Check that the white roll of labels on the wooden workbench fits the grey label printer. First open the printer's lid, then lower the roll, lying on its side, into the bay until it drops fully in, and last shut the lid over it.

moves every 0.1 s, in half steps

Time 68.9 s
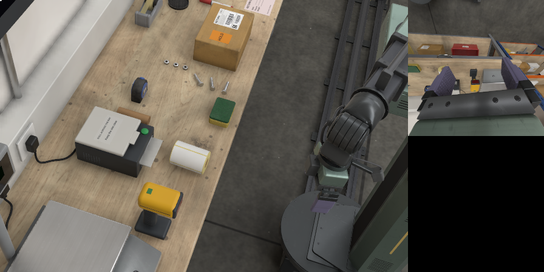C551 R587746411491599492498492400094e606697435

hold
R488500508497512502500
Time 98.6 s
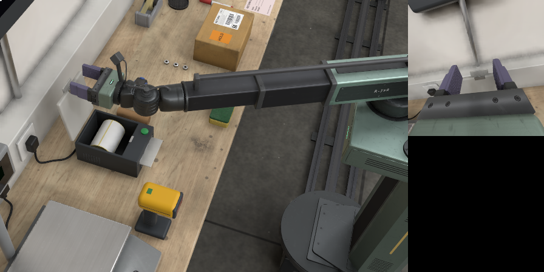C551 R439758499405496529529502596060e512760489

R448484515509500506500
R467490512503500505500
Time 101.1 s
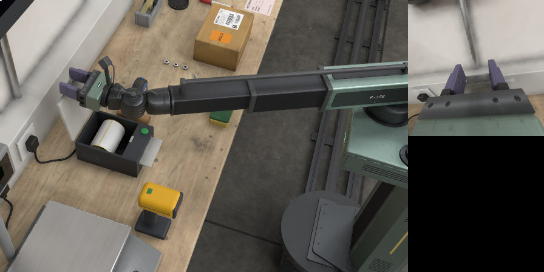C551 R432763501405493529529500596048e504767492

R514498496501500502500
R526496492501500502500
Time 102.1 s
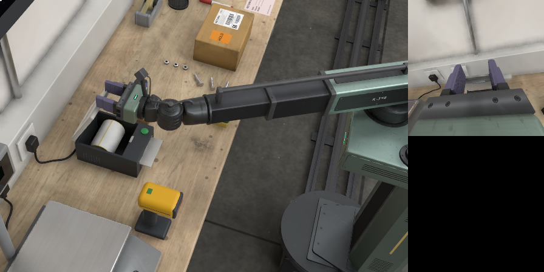C551 R459766493405500530530500595048e528767486

R554536484493500478500
R551542486492500477500
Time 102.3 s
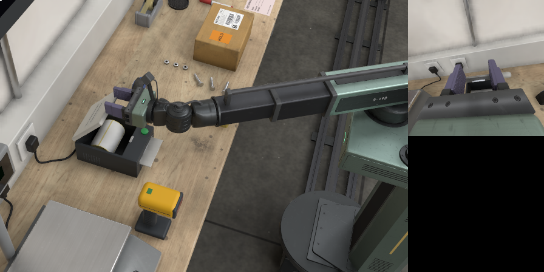C551 R464770491405508530530500596048e534767484

R544544487492500474500
R538548489491500472500
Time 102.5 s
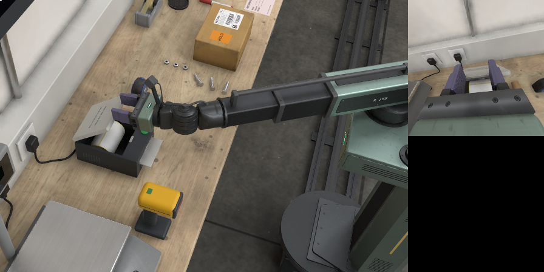C551 R469775490406517529529500596048e538767483

R535550491490500471500
R529550493490500471500
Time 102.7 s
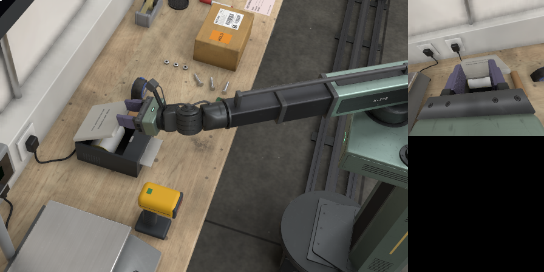C551 R472780489408528528529500596048e540767483

R524550493490500471500
R521548496490500471500
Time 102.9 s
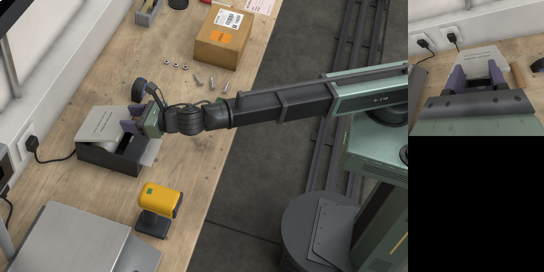C551 R474785488412538527529500596048e541767483

R517548496490500471500
R512544497490500471500
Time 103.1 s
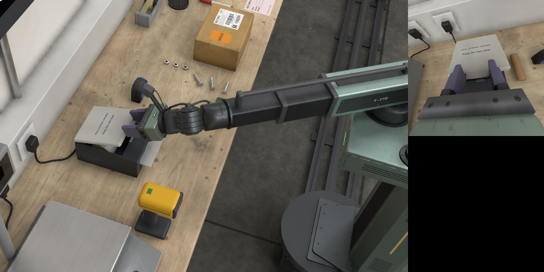C551 R476790488416548526529500596048e541767483

R511540498491500472500
R506534498493500476500
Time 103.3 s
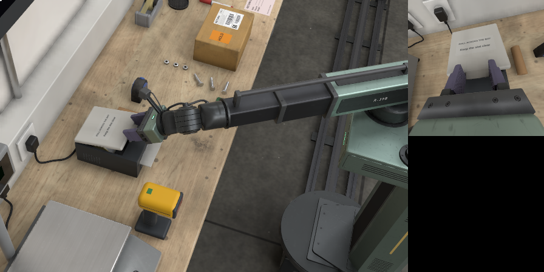C551 R477794487421556524529500596048e540767483

R504530499493500478500
R503524501493500483500
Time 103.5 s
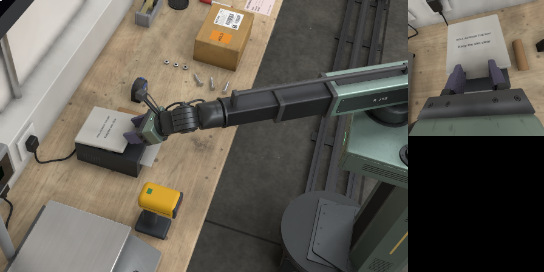C551 R477797487425563523529500596048e538767483

R503518501496500486500
R500512500496500491500
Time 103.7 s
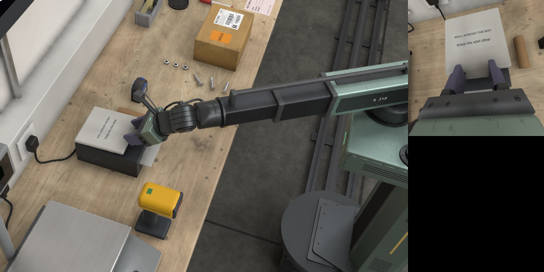C551 R477799487428566522529500596048e537767484

R500508500498500494510
R500504500499500496509
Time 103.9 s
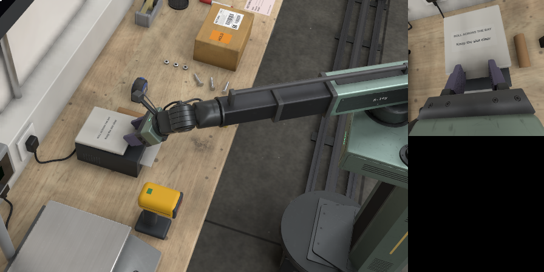C551 R477799487429567521529500596048e536767484

hold
R498500501500500500500
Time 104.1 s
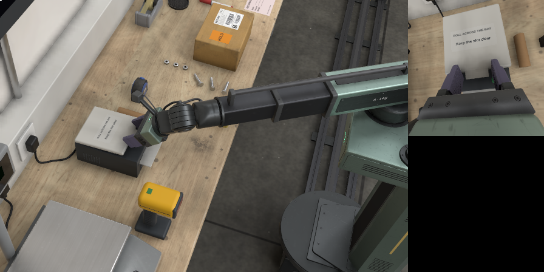C551 R477800487430568521529500596058e536767484

hold
R500490500503500508500
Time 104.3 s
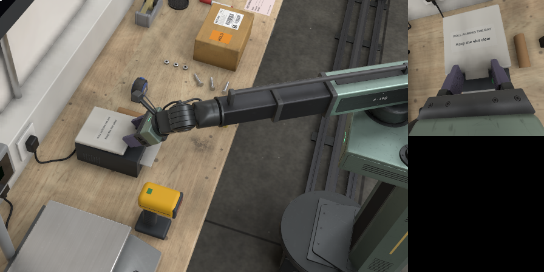C551 R477799488429567522529500596057e536767484

R500478500504500517500
R494476502505500518500
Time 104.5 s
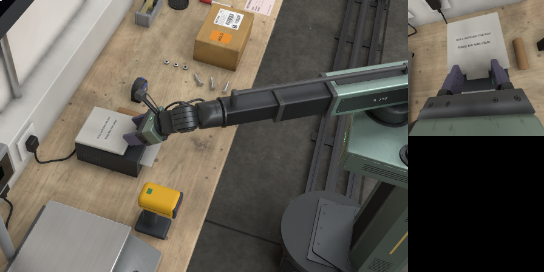C551 R477797488425562523529500596057e538767484

R483480504504500514500
R477490505
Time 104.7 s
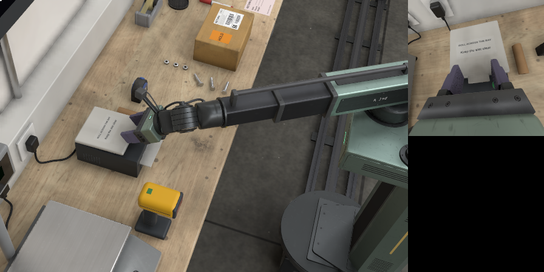C551 R476795488422558523529500596057e538767484

R477500508500500500500
R481510508498500494500
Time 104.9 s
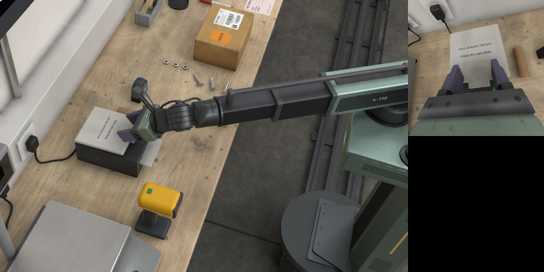C551 R473795489422558524529500596057e535767484

R488516503498500489500
R494518502497500488500
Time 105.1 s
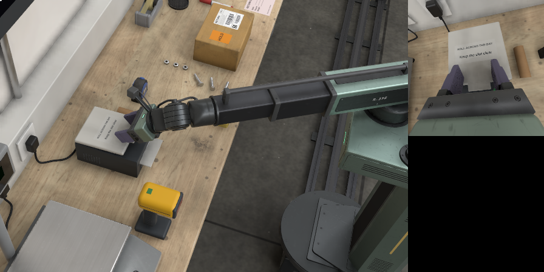C551 R471797489425562523529500596057e533767485

R497516502495500489500
R498512501497500492500
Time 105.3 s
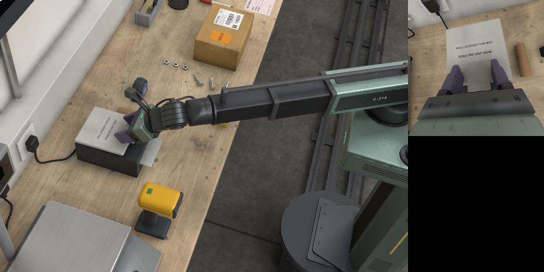C551 R471798489428565522529500596057e531767485

R500512500497502492500
R497510499
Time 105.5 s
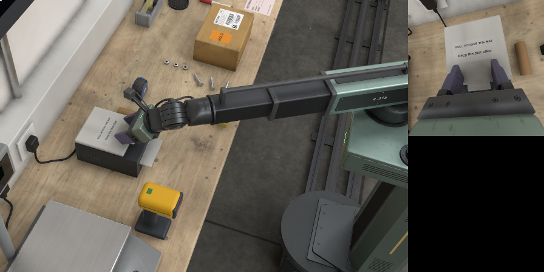C551 R471799489429567522529500596057e530767485

R498506501499500498500
R498504501
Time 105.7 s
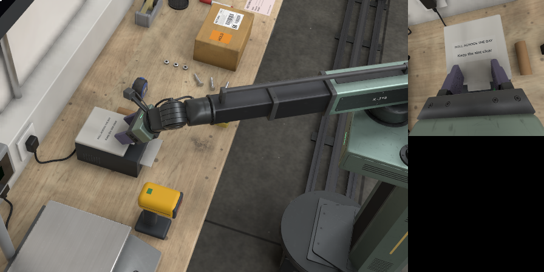C551 R472799489429567522529500596057e530767485

hold
R497502499500500500506
R499494498502500506500
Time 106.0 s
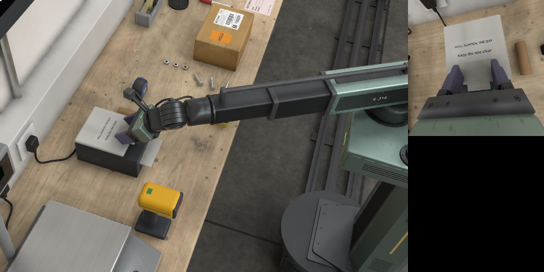C551 R471799489429567522529500596057e530767485

R506486498503500512520
R531474492505500518500
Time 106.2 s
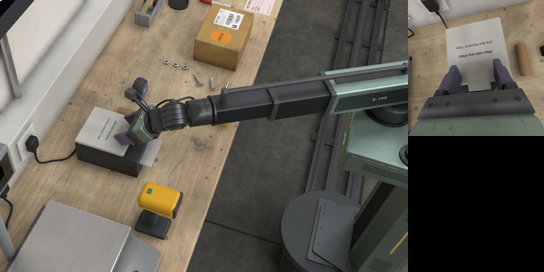C551 R472798489426564522529500596072e532767485

R556470483506500520515
R576474477507500517500
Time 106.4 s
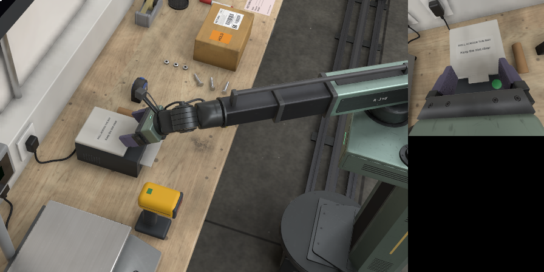C551 R478795487422558524529500596087e540767483

R586480474504500514506
R583486474502500511500
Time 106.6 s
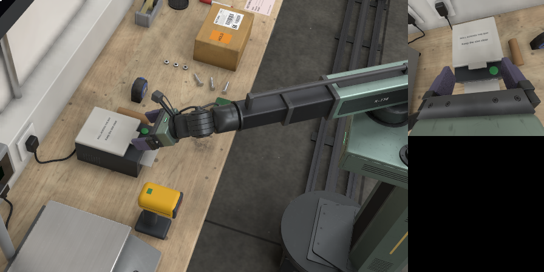C551 R487792484419553525529500596093e551767481

R576490477502500506500
R560496482502500503500
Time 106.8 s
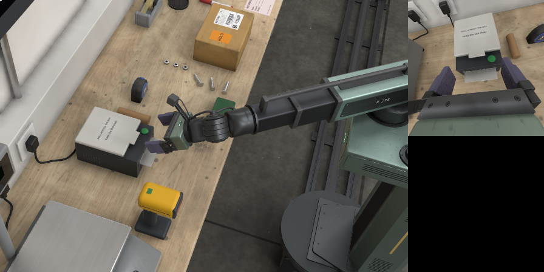C551 R496791482417551525529500596093e559767479

R544498487
R522500493
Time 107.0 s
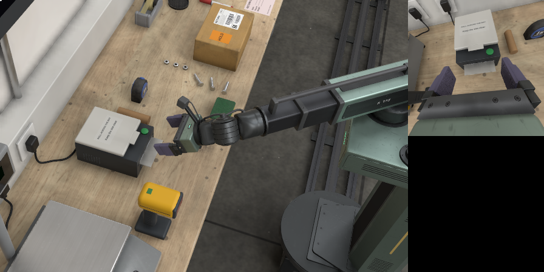C551 R501791480417550525529500596093e565767478

hold
hold
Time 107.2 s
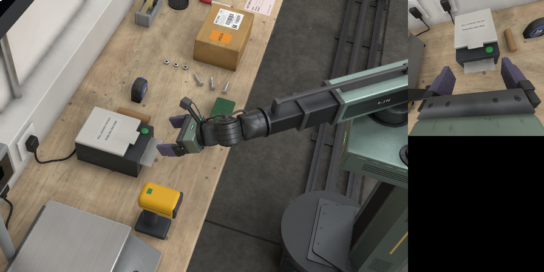C551 R502791480417550526529500596093e565767478

R500500500
hold
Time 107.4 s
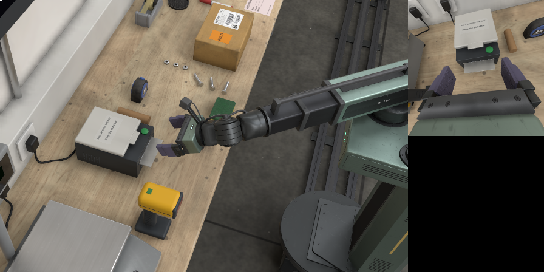C551 R502791480417550525529500596093e565767478

hold
hold
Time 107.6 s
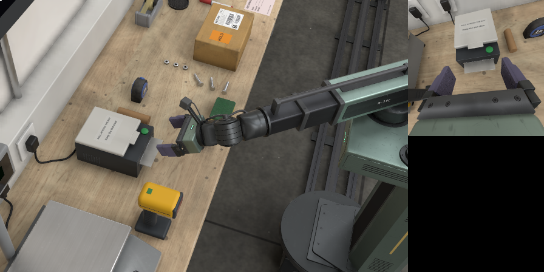C551 R502791480417550525529500596093e565767478

hold
hold
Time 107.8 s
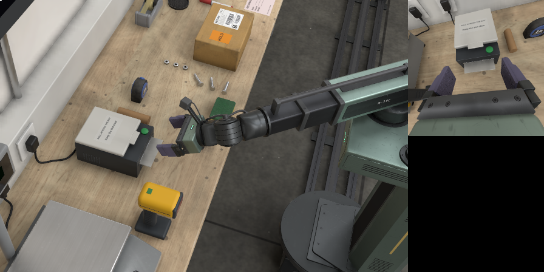C551 R502791480417550525529500596093e565767478

done
